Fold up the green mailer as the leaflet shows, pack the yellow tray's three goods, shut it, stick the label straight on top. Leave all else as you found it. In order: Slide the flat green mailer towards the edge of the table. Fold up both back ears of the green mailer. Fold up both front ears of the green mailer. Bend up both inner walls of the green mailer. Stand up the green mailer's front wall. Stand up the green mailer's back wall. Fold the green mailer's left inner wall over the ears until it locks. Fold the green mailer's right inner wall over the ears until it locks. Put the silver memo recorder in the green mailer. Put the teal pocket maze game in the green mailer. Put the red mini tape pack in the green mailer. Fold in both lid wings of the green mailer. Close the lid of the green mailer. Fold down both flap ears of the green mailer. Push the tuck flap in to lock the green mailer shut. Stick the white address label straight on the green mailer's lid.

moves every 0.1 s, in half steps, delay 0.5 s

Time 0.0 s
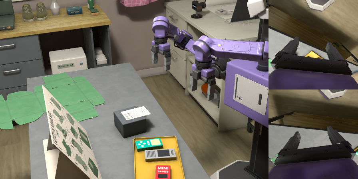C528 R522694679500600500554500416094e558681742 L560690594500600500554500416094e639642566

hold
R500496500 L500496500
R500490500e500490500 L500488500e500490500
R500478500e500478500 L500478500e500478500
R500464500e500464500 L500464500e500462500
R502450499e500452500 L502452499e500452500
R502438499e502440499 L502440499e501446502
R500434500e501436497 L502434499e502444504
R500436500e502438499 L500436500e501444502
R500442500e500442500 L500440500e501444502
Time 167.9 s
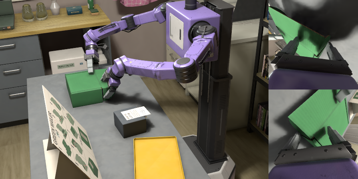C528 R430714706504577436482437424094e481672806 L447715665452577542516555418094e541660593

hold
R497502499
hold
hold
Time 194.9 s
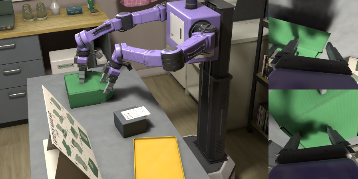C528 R418708685488599500500500400093e475654751 L448713664453588498524511404094e528651601

L454550478e479520522
L458536479e479514522
L468512485
hold
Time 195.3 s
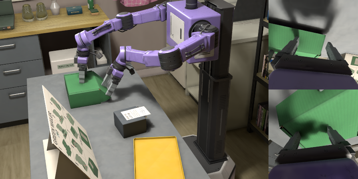C528 R418708685488599500500500400093e475654751 L449717663448584489526504404094e525651603

hold
hold
hold
R498496496498492501500 L524484494502494504460
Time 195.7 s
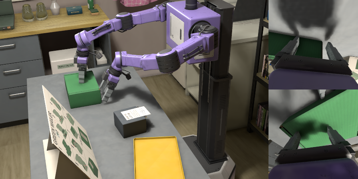C528 R418708685488599500500500400093e475654751 L444724661451586489524501403094e524655605

R497468497497484503500 L557460495502490506460
R493458503492470508500 L570426486507484506460e546464454
R492454512490462513500 L565394474511478506478e556456452
R493466520487456514500 L554374459515472509500e566452450
R492476521487454514500 L548378449520470511500e579456447
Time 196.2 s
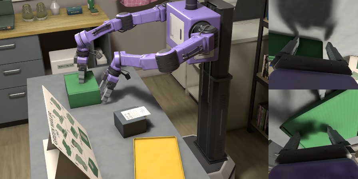C528 R418708685487599500500500400093e475654751 L444723661451587488524500403094e523654606

R488484518487454514500 L547408437526470515500e601478440
R487484516487454516500 L551438426534470518500
R490484517487454516500e496522562 L558466421537472521500
R491482519487454516500 L557480419540472522500
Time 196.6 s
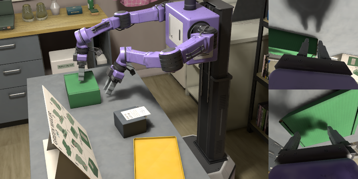C528 R417704685484599496512497401094e473652757 L452714659450585488530504405032e529650600

R489482520487454516500 L547490415540474522500
R489484520487454514500 L532494406540474522500
R489484520487452514500 L528496397540474522500
R491484519487452514500e504520546 L529494390540474522500
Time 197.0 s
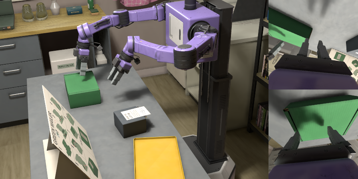C528 R415700688478596482540492409094e471654771 L460697649444582491546522414032e549645589

R491482519487452516500e507526543 L540494385541474524500
R489482520487454516500 L553494384541474524500
R489482520487454516500 L566494385541474524500
R489482520487454516500 L578494391541474524500
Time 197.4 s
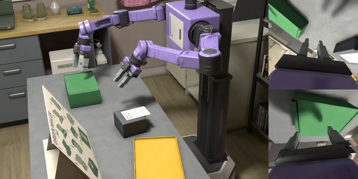C528 R413697691476593471560491421094e471656777 L467696637436577499552543426032e567648584

R489482520487454516500 L589494397541474524500
R489482520487454516500 L597494407541474524500
R489484520487454514500e506518515 L605494421540474522500
R490484517487456514500e506520508 L612494437540474522500
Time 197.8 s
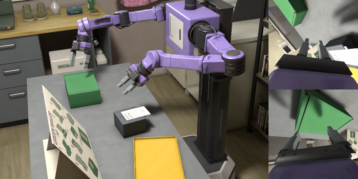C528 R412695694478588459579492440094e472659785 L473695619426568506555564446032e591650586

R492488512489468511500 L619494478540474522500
L617494514538476523500e609546649
R499498503497492503500 L587494530529484518500e578532621
R501500502 Le542518573
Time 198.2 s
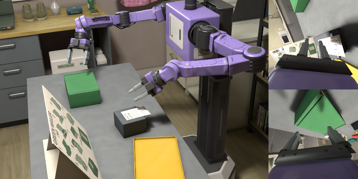C528 R410691697483583446594496465094e473662790 L488694601416554509550582474032e620652599

hold
hold
hold
hold
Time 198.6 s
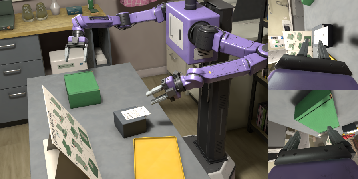C528 R409690699488579440598500482094e473664790 L507693597409542507542591499032e638659621

hold
L501500502
R501498502 L501500502
L501500502
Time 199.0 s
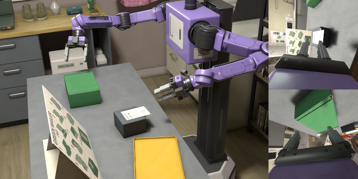C528 R409690699489579439598501483094e474664790 L511693599408539507539592505032e639660624

hold
hold
hold
hold
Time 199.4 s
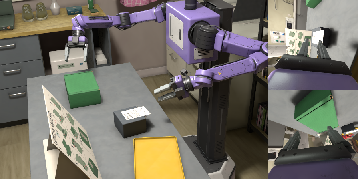C528 R409690699489579439598501483094e474664790 L511693599408539507539592504032e639660624

L493528499501498513500e497536508
L486554497500498526500e491578519
L479578496502498536500e483600520
L475584498501498539500e475594513
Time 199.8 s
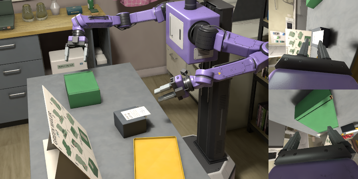C528 R409689700489579439598501483094e474664790 L511693599408539507539592504032e640660624

L465570500503498532500e469572494
L455550502500498522500e464552476
L447528503e462530457
L447516503e464514450
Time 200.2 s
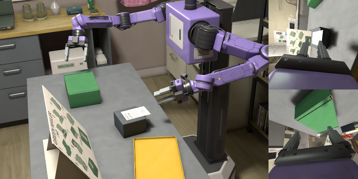C528 R409689700489579439598501483094e474664790 L510697599405531507532595505032e639664625

L461508501e475504461
Le484500477
L492502501
hold
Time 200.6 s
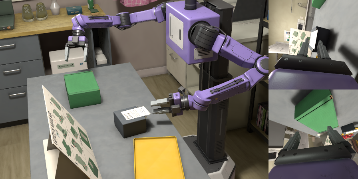C528 R409689700489579439598501483094e474664790 L503708599401514506514599506032e633679624

hold
hold
hold
hold
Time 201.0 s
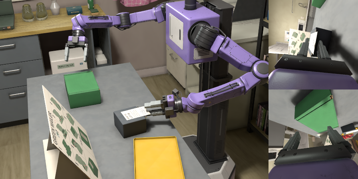C528 R409689699489579439598501483094e474664790 L498709599401514506514599506032e630680620

L499500498
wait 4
R500500500500500500460 L500498500500500500468
R500500500500500500460
R500500500500500500460
R500500500500500500460
R500500500500500500460
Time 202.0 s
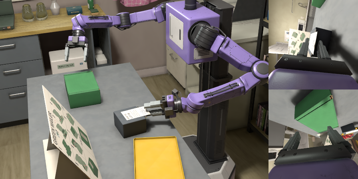C528 R409689699489579439598501483094e474664790 L498709599401514506514599506032e630680619

R500500500500500500480
hold
hold
hold
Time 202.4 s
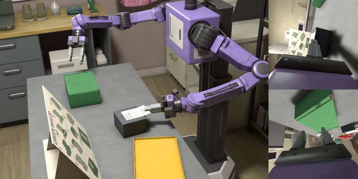C528 R409689699489579439598501483035e474664790 L498709599401514506514599506000e630679619

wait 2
Le501514513
Le500524522
Le499532529
L502488499
L504466500
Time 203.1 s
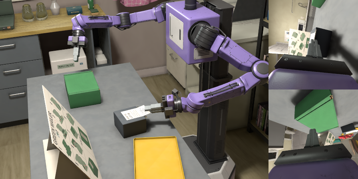C528 R409689699489579439598501483000e473664790 L498709599401514506514599506000e630679619

L505434507
L506404515
L481396521
L444412522500502500500
